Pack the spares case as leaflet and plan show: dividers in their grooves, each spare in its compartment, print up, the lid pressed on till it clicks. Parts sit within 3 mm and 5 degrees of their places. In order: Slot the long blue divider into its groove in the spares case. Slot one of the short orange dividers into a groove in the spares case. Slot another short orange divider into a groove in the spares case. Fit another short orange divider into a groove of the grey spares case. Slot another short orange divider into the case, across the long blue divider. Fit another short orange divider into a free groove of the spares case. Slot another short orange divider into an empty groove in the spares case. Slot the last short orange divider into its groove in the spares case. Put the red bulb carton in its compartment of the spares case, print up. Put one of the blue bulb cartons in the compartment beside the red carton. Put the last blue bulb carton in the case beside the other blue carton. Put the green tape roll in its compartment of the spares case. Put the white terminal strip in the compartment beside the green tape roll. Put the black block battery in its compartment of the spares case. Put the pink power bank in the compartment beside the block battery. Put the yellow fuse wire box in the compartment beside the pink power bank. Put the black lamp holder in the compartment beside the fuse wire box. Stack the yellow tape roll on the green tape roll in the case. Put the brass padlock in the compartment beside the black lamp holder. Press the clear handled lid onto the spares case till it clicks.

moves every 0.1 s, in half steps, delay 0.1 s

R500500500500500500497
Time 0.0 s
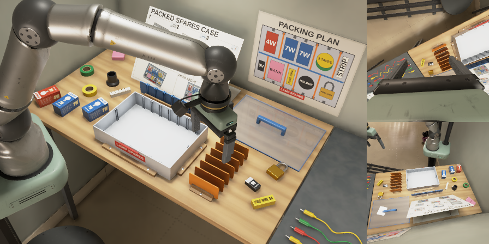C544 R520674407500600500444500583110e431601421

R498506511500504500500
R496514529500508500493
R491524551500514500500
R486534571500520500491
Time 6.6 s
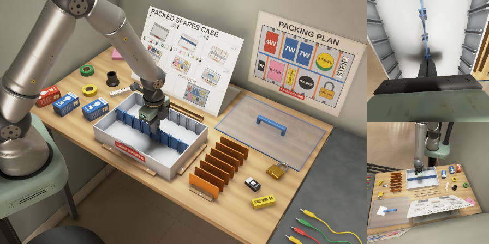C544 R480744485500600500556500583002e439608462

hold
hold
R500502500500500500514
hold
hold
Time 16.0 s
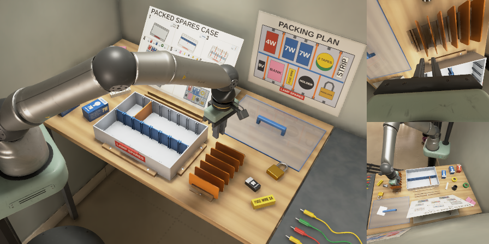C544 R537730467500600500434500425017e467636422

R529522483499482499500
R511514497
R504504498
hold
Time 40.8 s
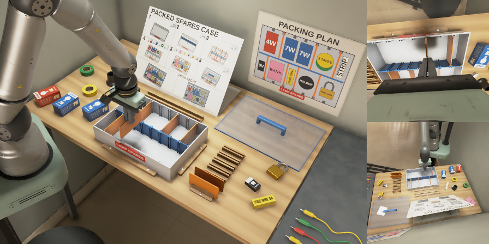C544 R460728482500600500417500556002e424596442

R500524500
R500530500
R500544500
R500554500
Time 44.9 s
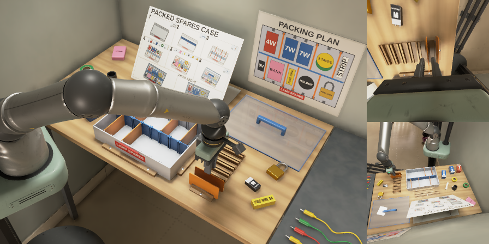C544 R524735437500600500444500417017e456630400

R500540500500500500495
R500526500
R500510500501500499488
hold
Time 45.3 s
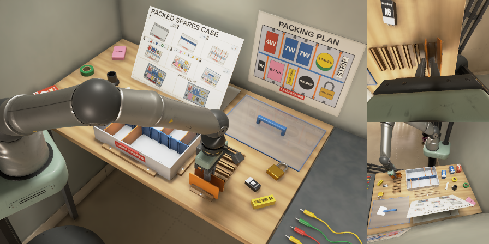C544 R524744437500600500444500417012e459635400

R500498500
R500480500
R500458500
R500430500
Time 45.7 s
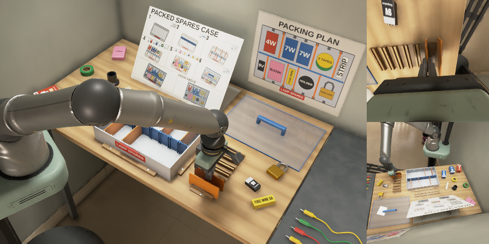C544 R524742436500600500444500417002e458634399

R493412505499506501500
R459428527499532501500
R423460554500560500500
R405484568500576500500e453430549
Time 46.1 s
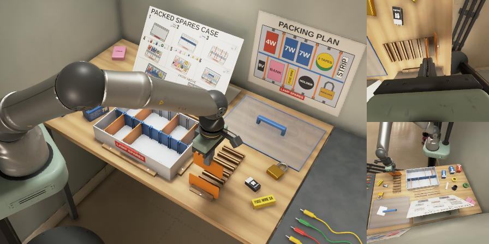C544 R520726439500600500435500424002e451623402

R398496570501580501500
R397502571501582501500
R397502571500584503500
R397502571500582503500
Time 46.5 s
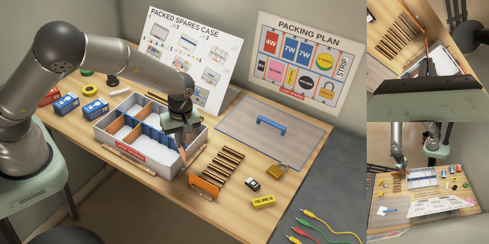C544 R499724454501600500404501474002e440608415

R398502570500582500500
R405504565500576500500
R416506559501568501500
R444514541501548501500
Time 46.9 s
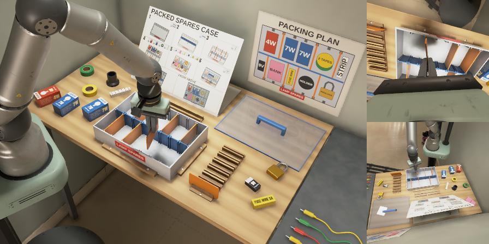C544 R476725470501600500406501534002e430599432

R468520523500526500500
R486514509
R497504503501502501500
R500500500
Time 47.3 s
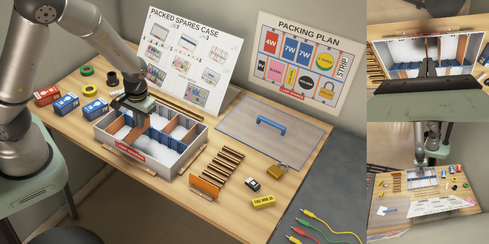C544 R468728476500600500417500556002e428598437

hold
R500500500
R500508500
R500516500
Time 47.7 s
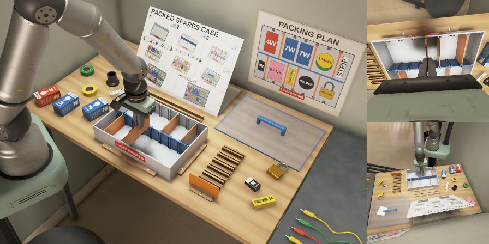C544 R468728476500600501417500556002e428598437

R500524500
R501532499499502499500e529516504
R500544500e539522511
R500554500500500500500e543526518
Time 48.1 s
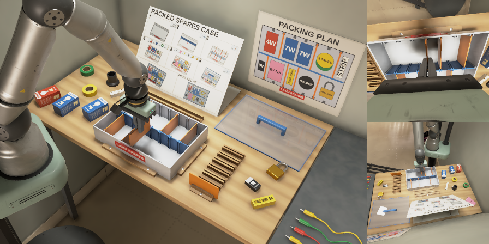C544 R468734476500600500417500556002e433600438

R500548500
R500536500
R500518500
R500506500
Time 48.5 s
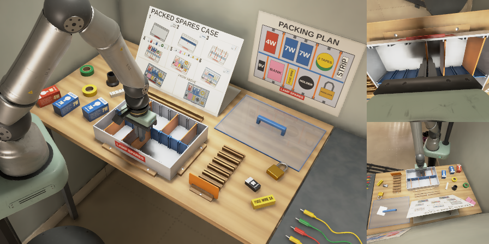C544 R468744476500600500417500556002e441606442

hold
hold
R500502500500500500512
hold
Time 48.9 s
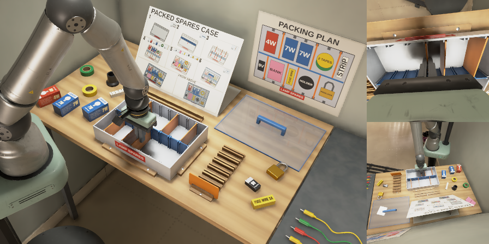C544 R468744476500600500417500556003e441606443

hold
hold
R500492500
R500480500
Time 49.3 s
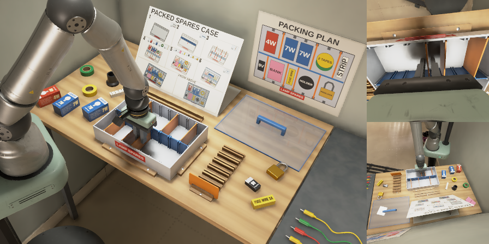C544 R468745476500600500417500556014e441606443

R500464500
R500448500
R515442487500488500500
R541446464500464500500
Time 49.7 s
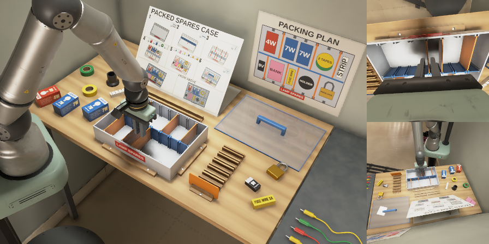C544 R469734475500600500415500553014e433601437

R564464445500446500500
R575486433500434500500
R582500428499428501503
R584504426500428500500
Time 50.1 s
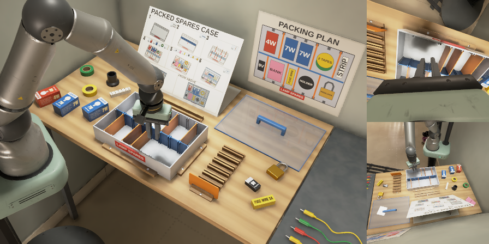C544 R482729463500600500401500515015e434602427

R583502427500428500500e535542423
R580502427500428500500e534546425
R583504427500428500500e532550429
R583504427500428497500e528554434
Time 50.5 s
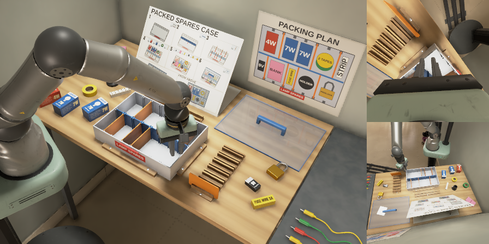C544 R501729447499600500408499461017e442611411

R578504433500432497500
R568506440500440500500
R552512455500454500500
R529520475499474499500
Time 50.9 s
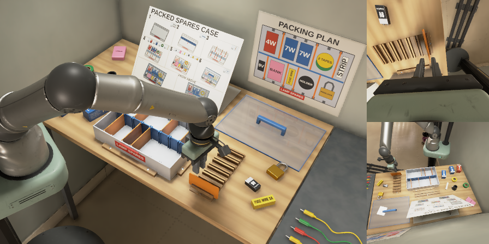C544 R517731432499600500437500423017e448623397

R512518490499488499500
hold
hold
R500500500
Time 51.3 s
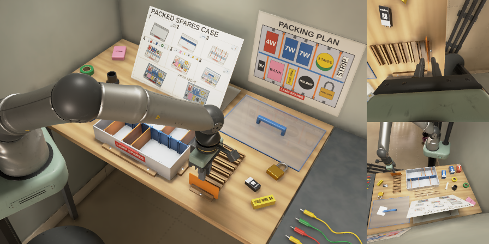C544 R520733430500600500444500417017e451628395

hold
R500512500
R499530501
R500544500
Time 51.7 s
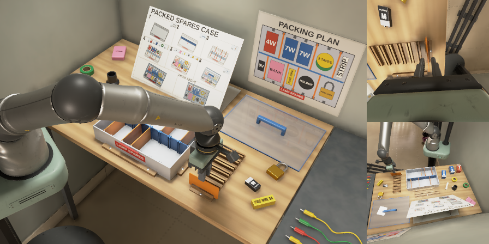C544 R520735430500600500444500417017e451628395

R500546500
R501534501501500499495
R500516500
R500504500500500500488
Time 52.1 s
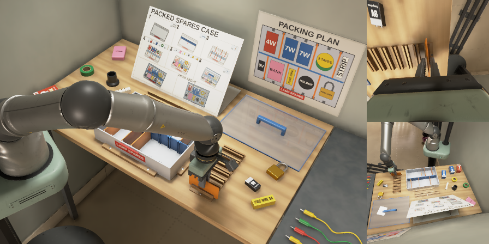C544 R520744430500600500444500417012e454632395

hold
R500500500
hold
R500490500
R500470500
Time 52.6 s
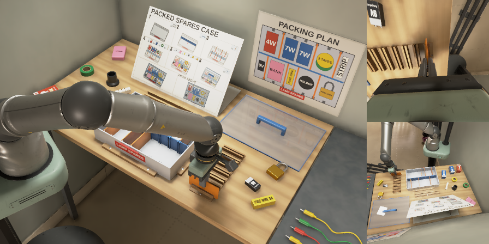C544 R520744430500600500444500417002e454632395

R500444500e479476497
R500418500e469464496
R486418512500516500500
R463444534500546500500
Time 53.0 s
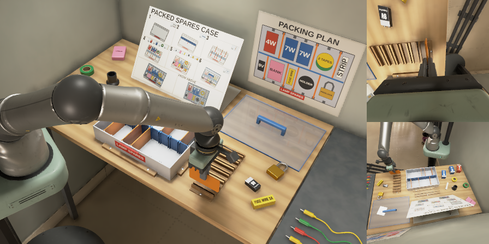C544 R520732430500600500444500417002e450627395

R446474553500568500500
R440492559501576501500
R439500561500578503500
R439502561499578501500
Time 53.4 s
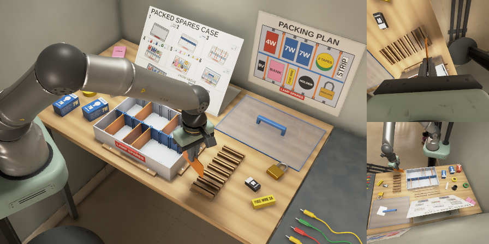C544 R509724440501600500413501451002e443615404

R439500561500578500500
R437500559500580500500e474466555
R439504558500580500500
R440506559501576501500
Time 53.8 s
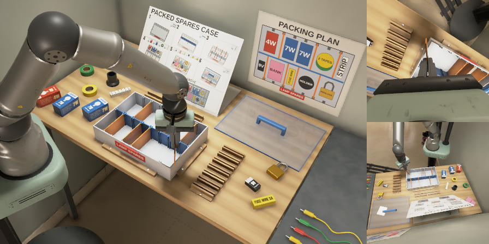C544 R494725455500600500401501517002e437604421

R450510549501564501500
R466518531500542500500
R482518516500522500500
hold
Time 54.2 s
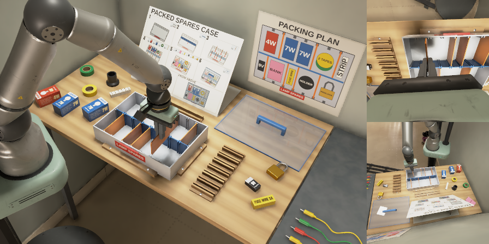C544 R485727464500600500415500553002e435602429

hold
hold
hold
R500508500
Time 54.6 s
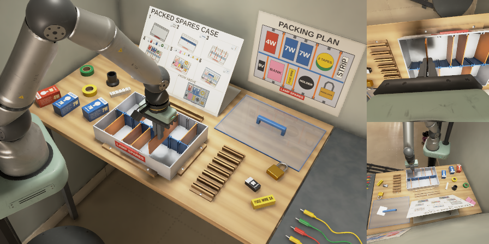C544 R484728465500600500417500556002e435602429

R500516500
R501524501
R500532500
R499546501
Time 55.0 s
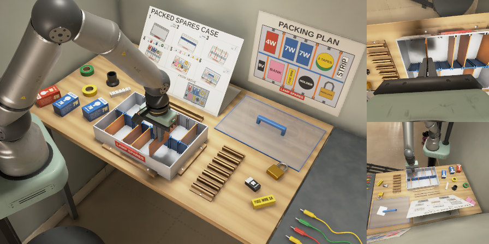C544 R484732465500600500417500556002e438604430

R500554500
R500548500
R500536500
R500520500
